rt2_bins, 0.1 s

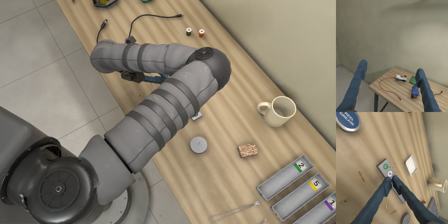R 491 -163 863, 42 -51 -75, 47 -59 66, 2. L 395 533 1270, 100 4 -7, 3 -100 -5, 124. Camera 82 -417 1685, 34 20 -92, 48 -88 -1

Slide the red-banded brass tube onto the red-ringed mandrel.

0 127 125 129 137 119 121 255 128 128 128 128 128 128 0
